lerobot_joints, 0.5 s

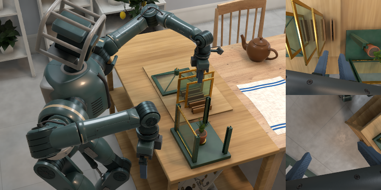R joints -13 128 31 104 -51 93 -150, 380 -330 334, 0 0 -100, 0 100 0, 110. L joints 119 45 -113 86 -70 90 52, 508 271 226, 0 0 -100, 26 -97 0, 25. Torso joints 349. Base. Camera 522 -1129 1321, -14 74 -66, 98 19 0
{"right_j1.pos": -13.2, "right_j2.pos": 128.4, "right_j3.pos": 31.0, "right_j4.pos": 103.7, "right_j5.pos": -50.5, "right_j6.pos": 92.8, "right_j7.pos": -150.2, "right_grip.pos": 100, "left_j1.pos": 119.0, "left_j2.pos": 45.2, "left_j3.pos": -113.3, "left_j4.pos": 86.1, "left_j5.pos": -70.0, "left_j6.pos": 89.6, "left_j7.pos": 51.9, "left_grip.pos": 23, "t1.pos": 348.8, "forward.pos": 0.0, "left.pos": 0.0, "turn_left.pos": 0.0}

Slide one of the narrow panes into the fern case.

{"right_j1.pos": -13.2, "right_j2.pos": 128.4, "right_j3.pos": 31.0, "right_j4.pos": 103.7, "right_j5.pos": -50.6, "right_j6.pos": 92.8, "right_j7.pos": -150.2, "right_grip.pos": 100, "left_j1.pos": 117.6, "left_j2.pos": 50.2, "left_j3.pos": -115.5, "left_j4.pos": 83.4, "left_j5.pos": -72.3, "left_j6.pos": 88.4, "left_j7.pos": 58.8, "left_grip.pos": 23, "t1.pos": 348.7, "forward.pos": 0.0, "left.pos": 0.0, "turn_left.pos": 0.0}
